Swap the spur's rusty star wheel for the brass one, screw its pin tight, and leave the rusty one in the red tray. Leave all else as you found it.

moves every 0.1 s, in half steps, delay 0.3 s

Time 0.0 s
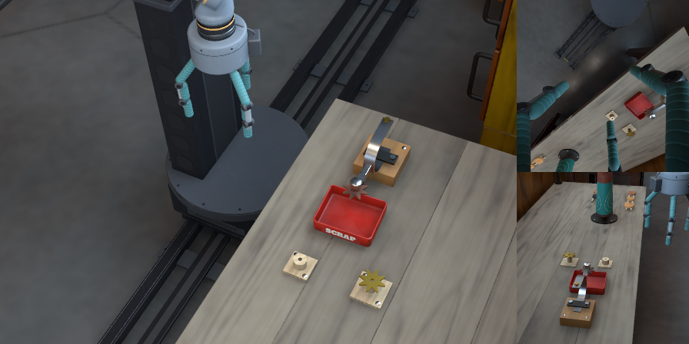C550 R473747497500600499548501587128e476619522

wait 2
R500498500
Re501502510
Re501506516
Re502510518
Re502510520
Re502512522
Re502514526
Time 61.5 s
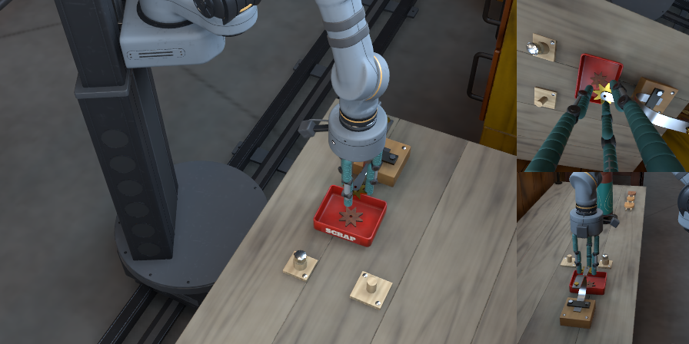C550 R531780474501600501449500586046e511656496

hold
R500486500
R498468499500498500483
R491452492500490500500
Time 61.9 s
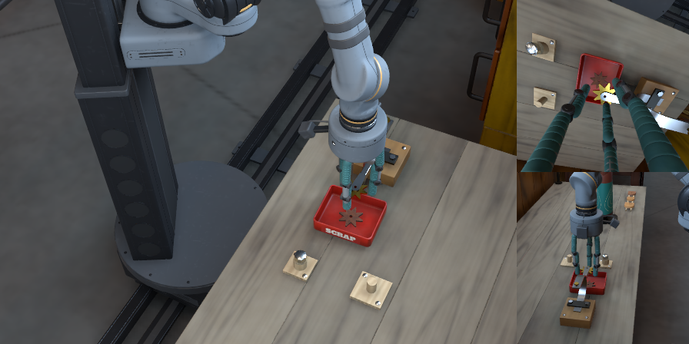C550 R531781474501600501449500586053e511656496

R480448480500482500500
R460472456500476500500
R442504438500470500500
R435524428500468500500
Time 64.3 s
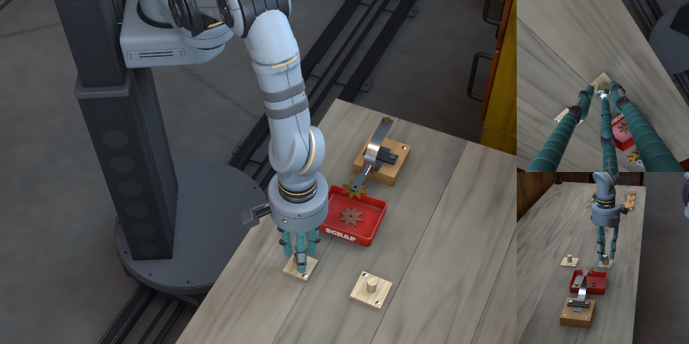C550 R504790444500600500413500549036e491665472

R500500500500500500478
R500500500
hold
hold
hold
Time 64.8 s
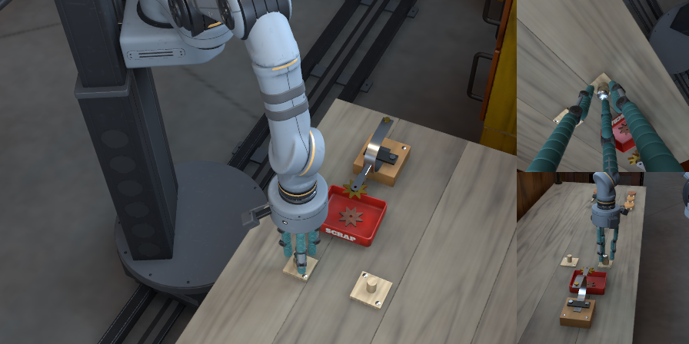C550 R504790444500600500413500549036e491666472

hold
hold
hold
R500500500500500500490
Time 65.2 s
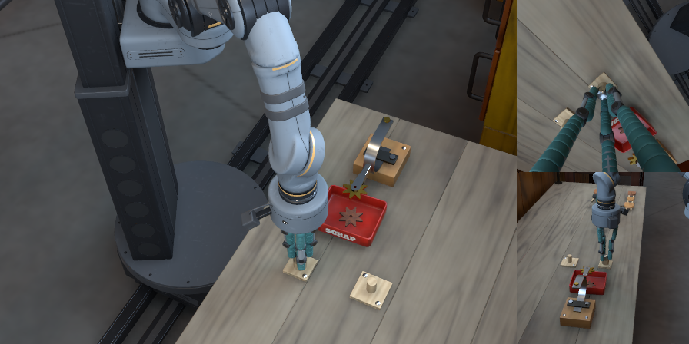C550 R504790444500600500413500549020e491666472

hold
hold
hold
hold
R500486500
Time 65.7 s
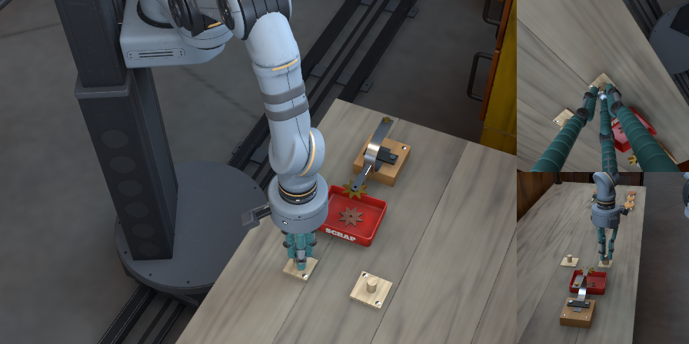C550 R504790444500600500413500549020e491666472

R500468500
R502448501500492500500
R508436508500484500500
R528438532500478500500
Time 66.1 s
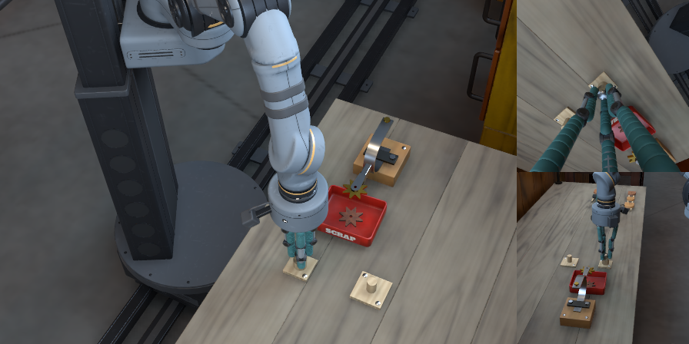C550 R504788444500600500413500549020e491665472

R551448557500472500500
R567460571499468502500
R572470575502468501500
R568476574502470501500
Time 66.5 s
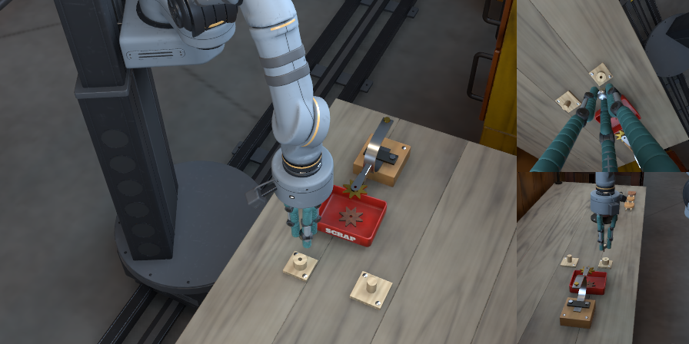C550 R508775449501600500407501537020e490656480

R565482572502470501500
R558490562503474499500
R547502551501480498500
R528512532501486498500
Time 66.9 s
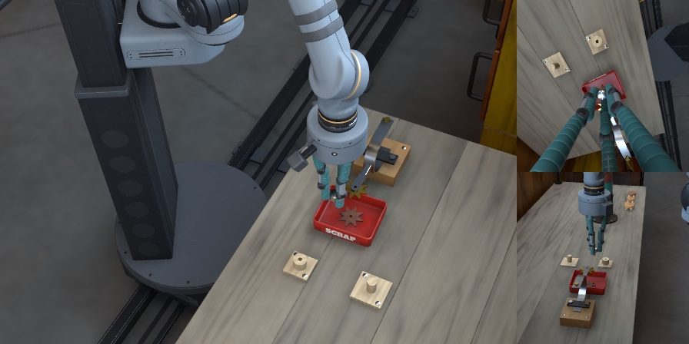C550 R525768467500600499401500511020e500649496

R515516515500490500500
R505512504
hold
hold
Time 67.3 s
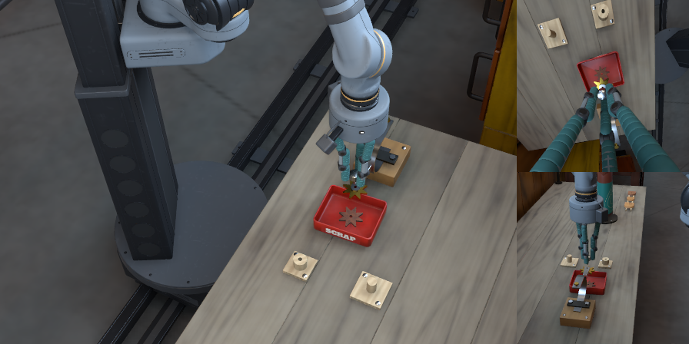C550 R532770475500600500400500499020e506649500

hold
R500502500
R500506500
R500508500
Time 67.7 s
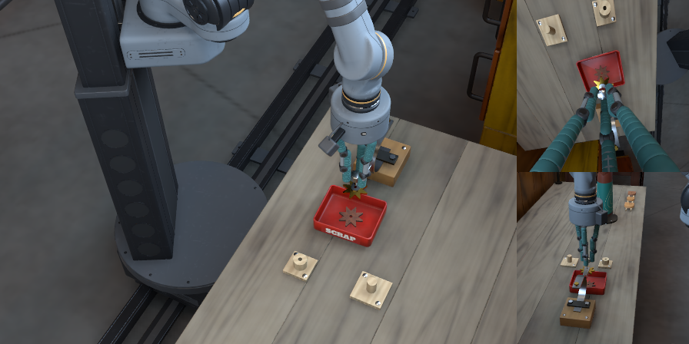C550 R532771475500600500400500498020e506650500

R500508500
R500508500
R500508500
R500510500
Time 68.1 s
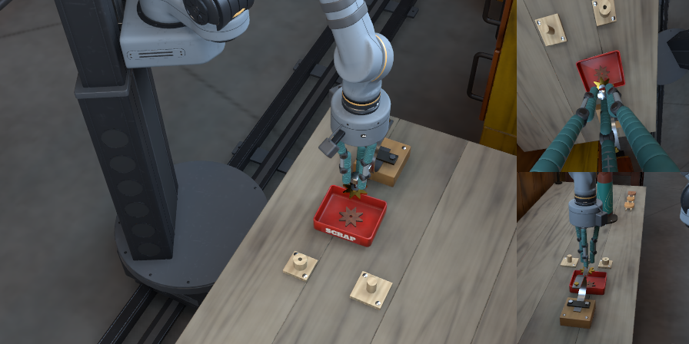C550 R532772475500600500400500499020e507650499

R500510500
R500508500
R500506500
R500506500
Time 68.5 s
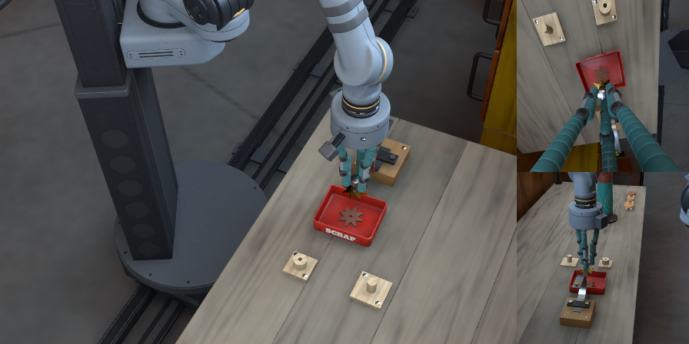C550 R532774475500600500400500499020e508651498

R500500500
hold
hold
hold
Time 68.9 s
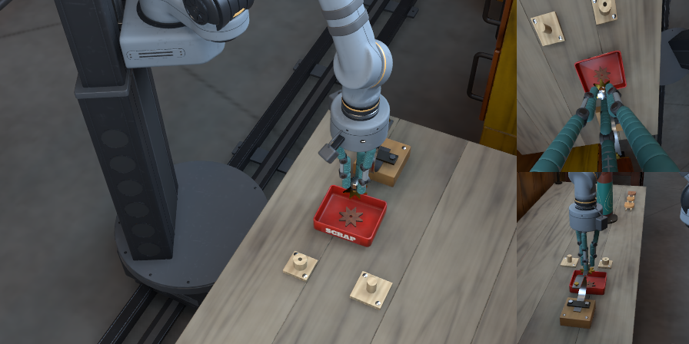C550 R532775475500600500400500499020e508652498

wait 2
R500502500500516500500
R500502500500534500500
R500502500500554500500
R500502500500572500500
R500502500500588500500
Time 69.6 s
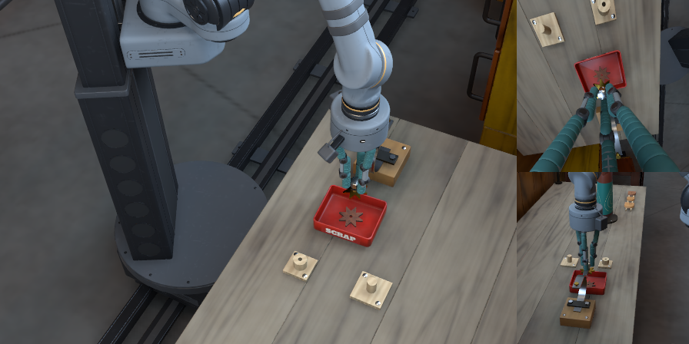C550 R532775475500600500400500503020e508652498

R500502500500598500500
R500502500499602502500
R500502500499600502500
R500502500500602500500
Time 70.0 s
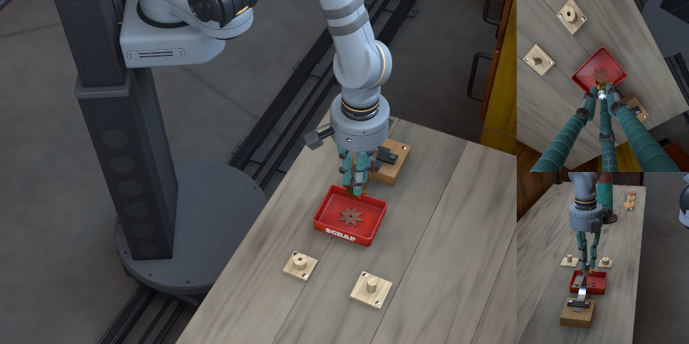C550 R532775475500600500414500552020e509652498

R500502500500602500500
R502502501500602500500
R502502501500602500500
R502502501500600500500
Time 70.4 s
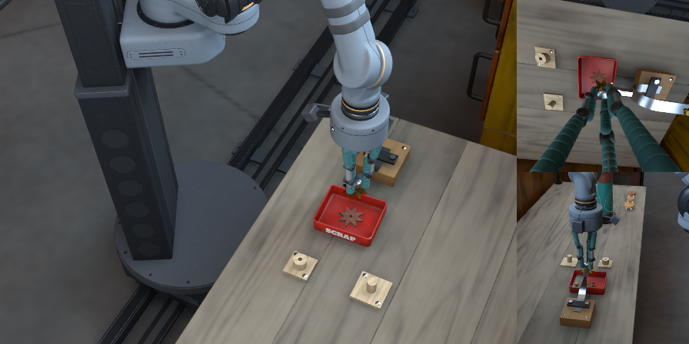C550 R532775475500600500474500596020e510652500

R502502501500600500500
R502502501501602503500
R502502501501602503500
R502502501500600500500
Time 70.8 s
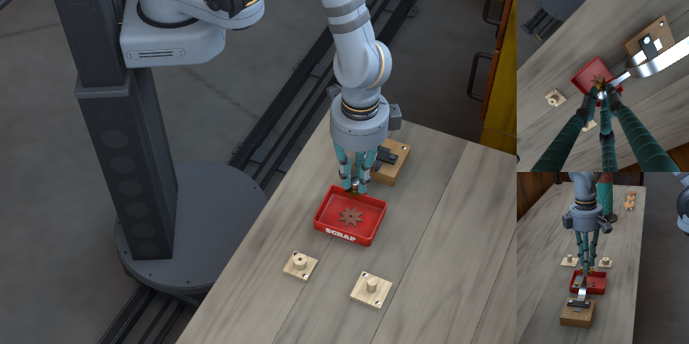C550 R532775475500600499556500583020e511653502

R502502501500600500500
R502502501500600500500
R502502501500600500500
R502502501499602502500
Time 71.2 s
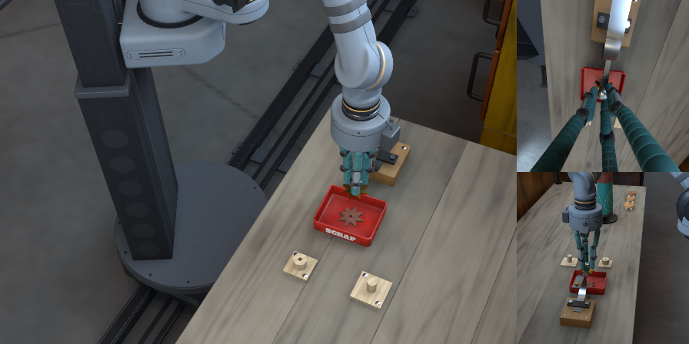C550 R532775475500600500595500530020e512654503

R502502501499602502500
R502502501500600500500
R502502501500600500500
R502504501499600502500
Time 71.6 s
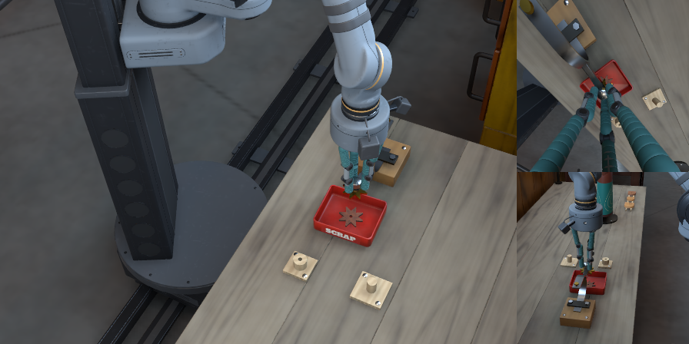C550 R532775475500600500590500456020e512654505

R504504502501602503500
R504504502502602501500
R504502502500598500500
R504504502500586500500
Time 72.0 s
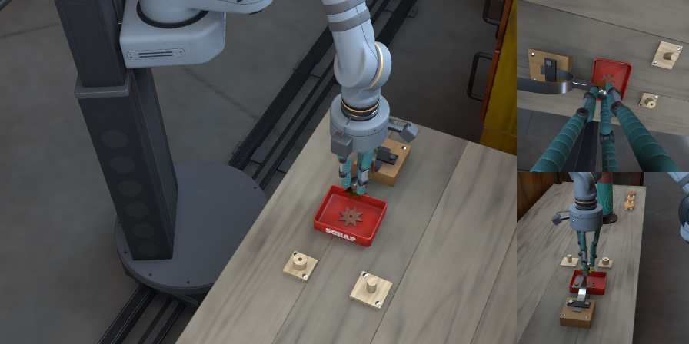C550 R532775475500600500534500406020e512656506

R504504502500568500500
R504504502500538500500
R504504502500514500500
hold
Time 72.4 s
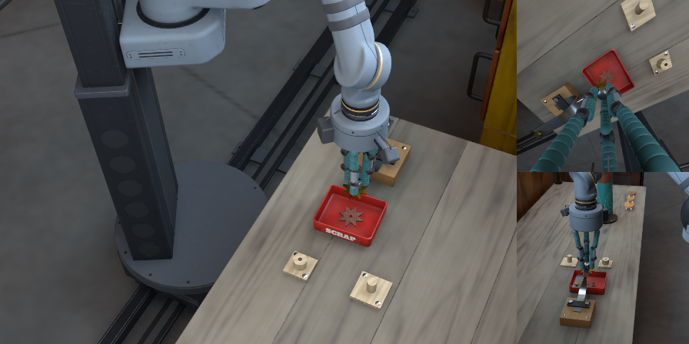C550 R532775475500600500464500407020e512657508

hold
R500500500500500500500
hold
hold
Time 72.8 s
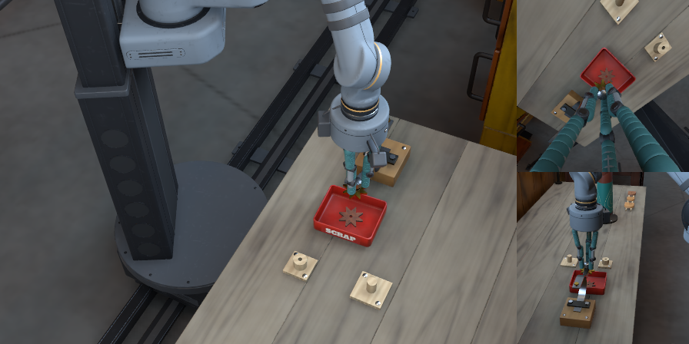C550 R532775475500600500447500415020e512657509

hold
R502500501500500500510
R502500501500500500509
hold
hold
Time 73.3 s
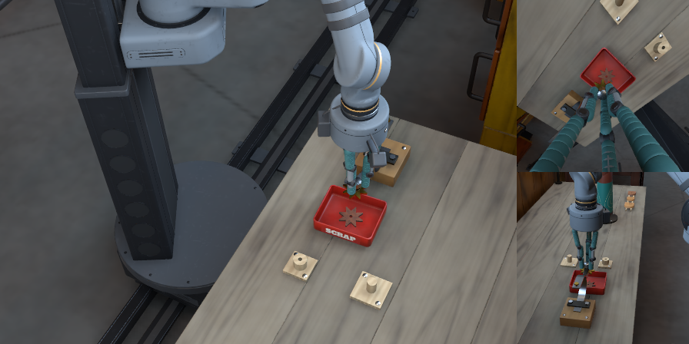C550 R532775475500600500447500415020e512657509

R498500499500498500500
R500502500500476500500
R503502499500448500500
R503502499500422500500
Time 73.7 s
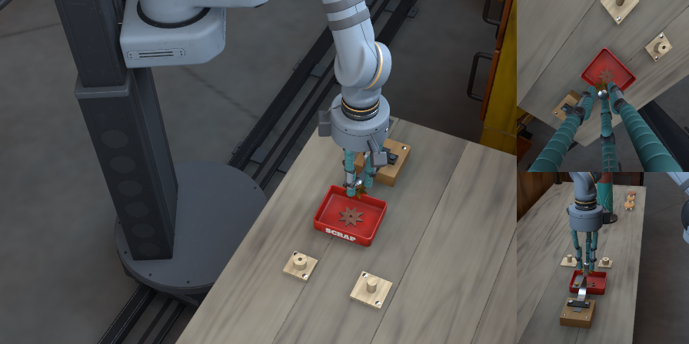C550 R532775475500600500448500415029e512657509

R500500500500402500500
R498500499500394500500
R500500500501394498500
R500500500501394498500
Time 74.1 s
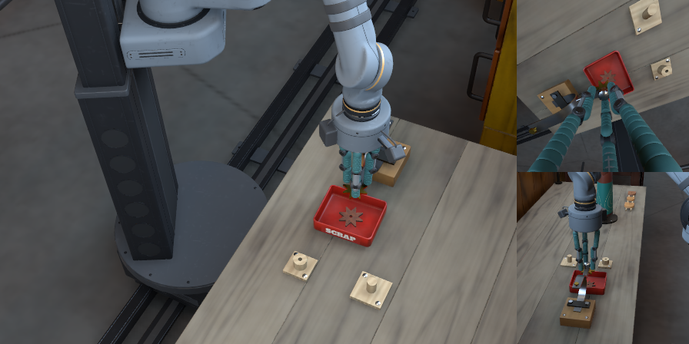C550 R532776475500600500489500401029e513657508

R500500500500394500500
R500498500500392500500
R500498500501392498500
R498500499501394498500
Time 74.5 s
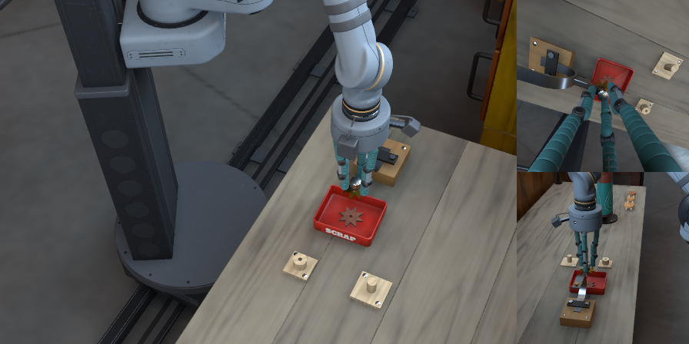C550 R532776475500600500572500430029e513655506

R498500499500394500500
R499500502502392501500
R500500500503392499500
R500500500501394498500
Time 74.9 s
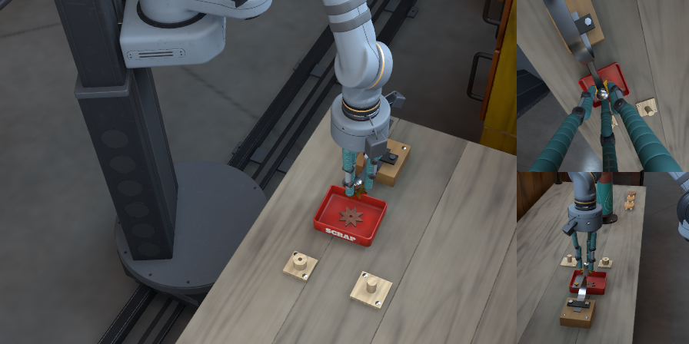C550 R532775475500600499600500494029e512654504

R500500500501394498500
R500498500500394500500
R501500498500392500500
R500500500501392498500
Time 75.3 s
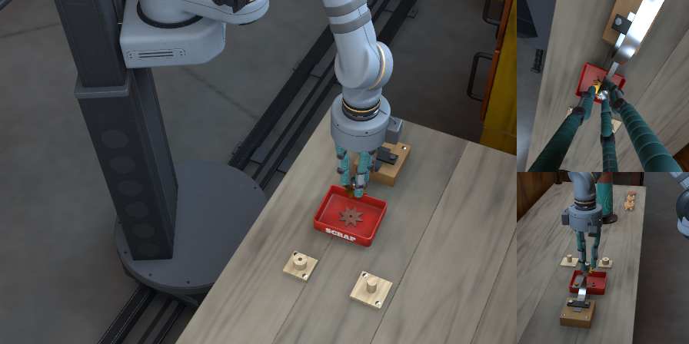C550 R532775475500600500566500575029e512653502

R497500501501394498500
R498500499500394500500
R500500500500394500500
R502500501503406499500
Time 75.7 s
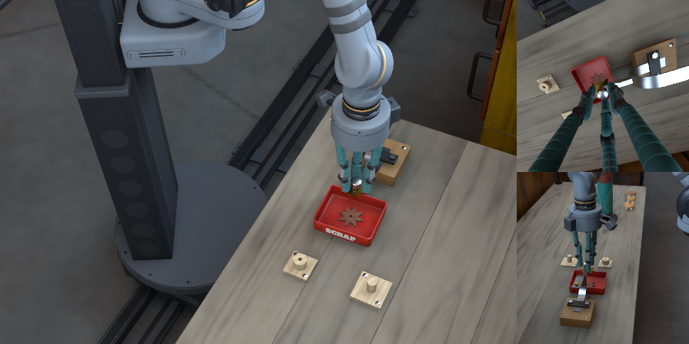C550 R532775475500600500491500600029e511652501

R500500500501426498500
R500500500500456500500
R500500500500482500500
hold
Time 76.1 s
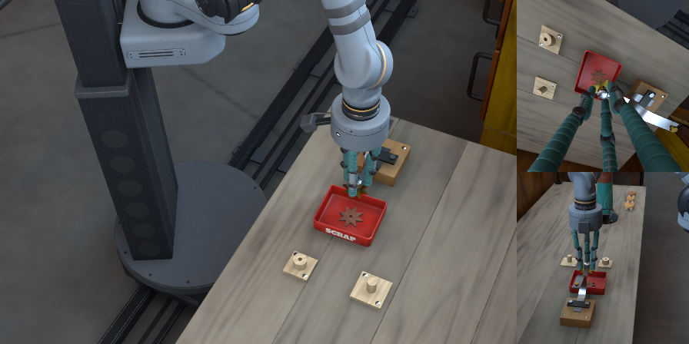C550 R532775475500600500434500575029e510652499

hold
R500498500500502500486
hold
R500500500
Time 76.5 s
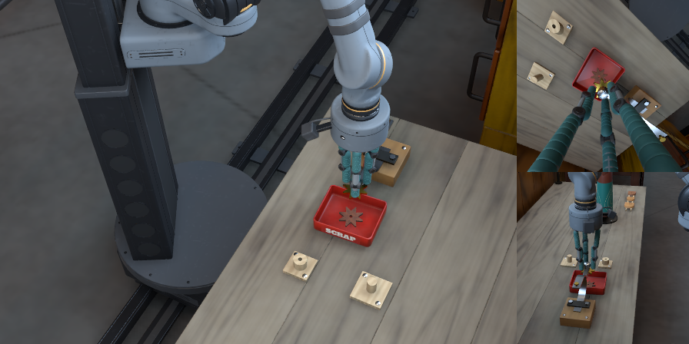C550 R532775475500600500424500565029e510652499

hold
hold
hold
R500500500500502500491
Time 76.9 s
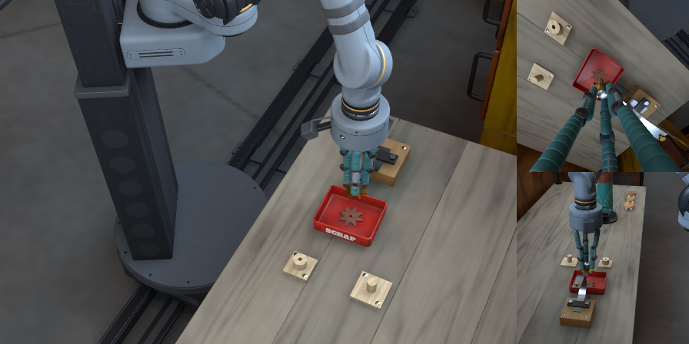C550 R532775475500600500424500566021e510652499

R500500500500522500500
R500500500500550500500
R500500500499576502500
R500500500499596502500
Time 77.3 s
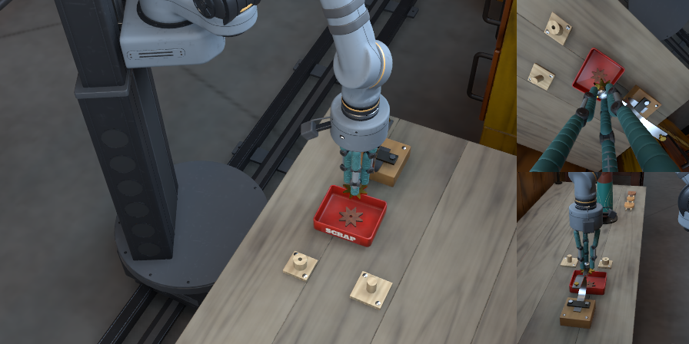C550 R532775475500600500429500570020e510652499

R500500500500604500500
R500500500500606500500
R502500501499608502500
R502500501499608502500
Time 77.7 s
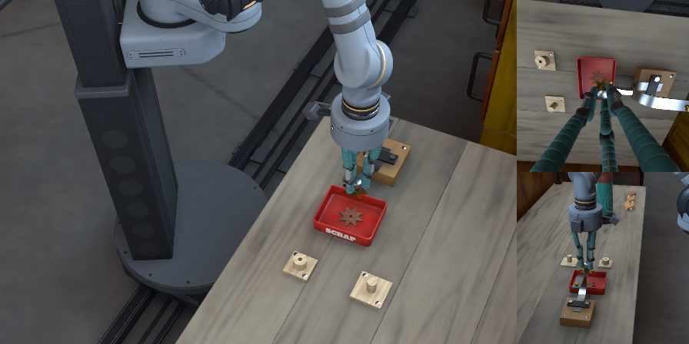C550 R532775475500600500478500598020e510652500

R502500501500606500500
R502500501500606500500
R502500501500608500500
R502500501500608500500
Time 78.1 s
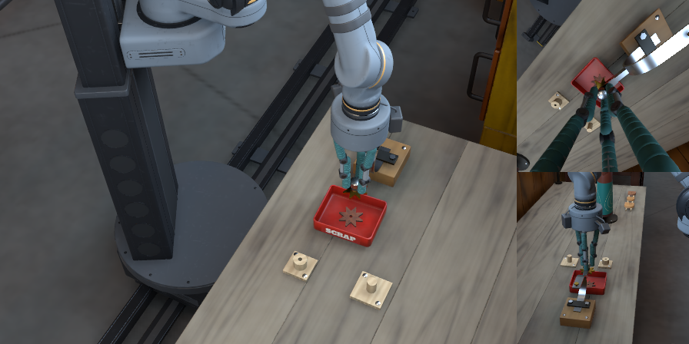C550 R532775475500600500556500583020e511653502

R502500501500606500500
R502500501499606502500
R502500501501606503500
R502500501500608500500
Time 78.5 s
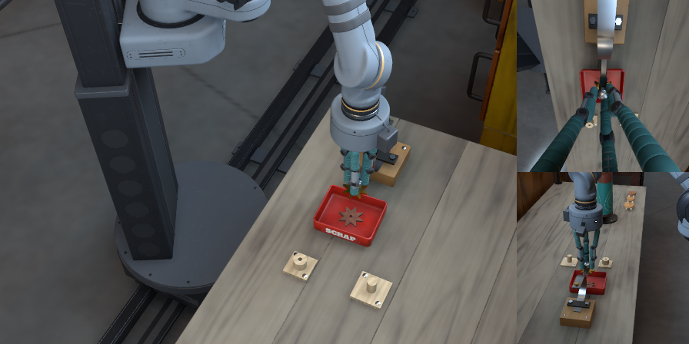C550 R532775475500600500600500507020e512654504

R502500501500608500500
R502500501500606500500
R502500501500606500500
R502500501499608502500
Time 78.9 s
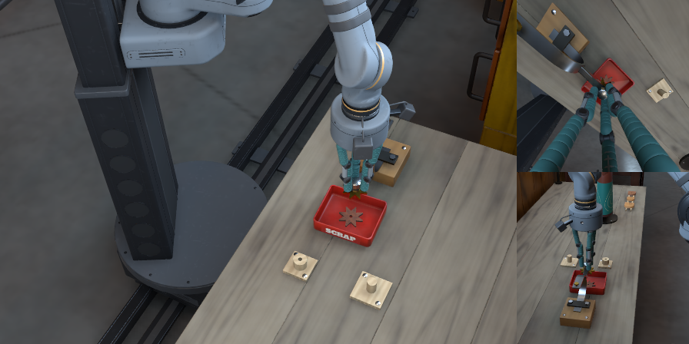C550 R532775475500600500580500440020e512655505

R502500501499608502500
R504500502500606500500
R504500502500592500500
R504500502500574500500
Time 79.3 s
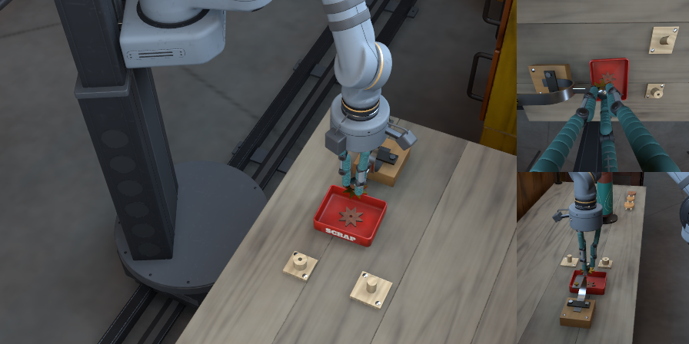C550 R532775475500600500502500400020e512656508

R504500502500546500500
R504500502500518500500
hold
hold
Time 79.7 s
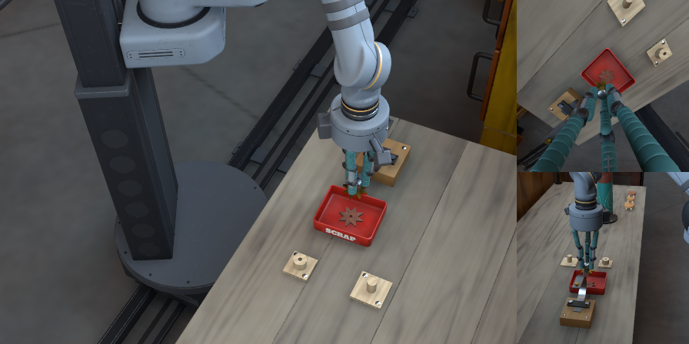C550 R532775475500600500449500414020e512657509

R500500500500500500500
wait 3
R502500501500500500510
R502500501500500500509
R500500500
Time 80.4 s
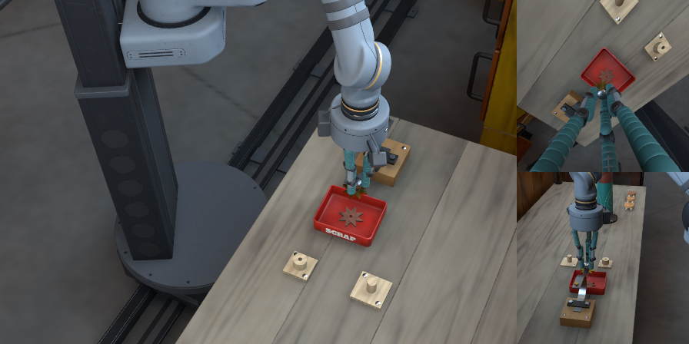C550 R532775475500600500447500415020e512657509

hold
R500500500500492500500
R502500501500468500500
R502500501500440500500
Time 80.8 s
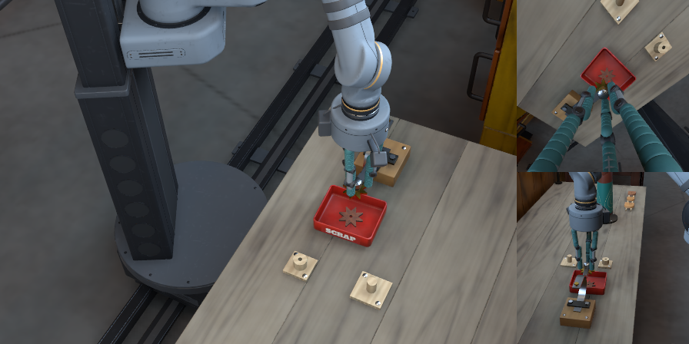C550 R532775475500600500447500415029e512657509

R500500500500416500500
R500500500501400498500
R500500500501394498500
R500500500500394500500
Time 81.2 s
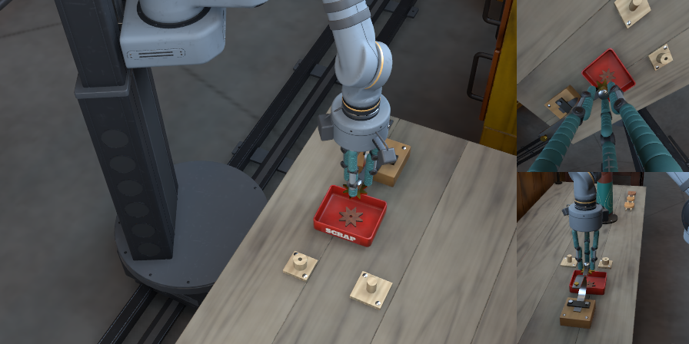C550 R532775475500600500477500403029e513657509

R500500500500394500500
R500500500501392498500
R498500499501394498500
R498500499500394500500
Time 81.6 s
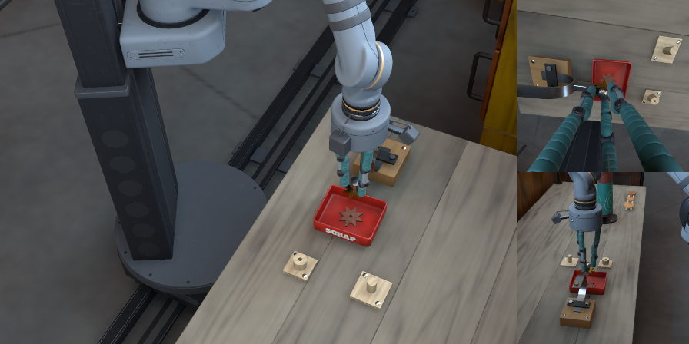C550 R532775475500600500553500415029e513656507

R500500500500392500500
R500500500501392498500
R500500500501394498500
R500500500500394500500
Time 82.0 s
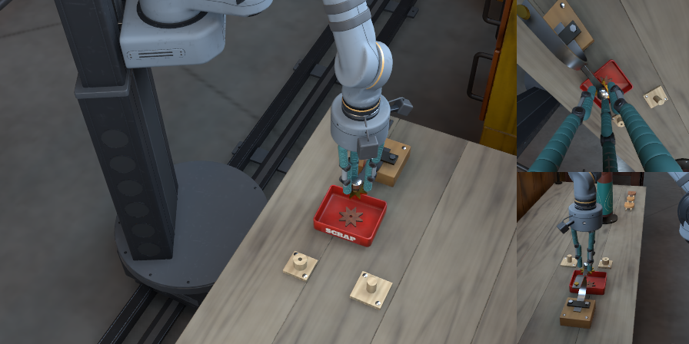C550 R532775475500600500595500470029e512655505

R500500500500394500500
R500500500500392500500
R498500499501392498500
R498500499503392499500
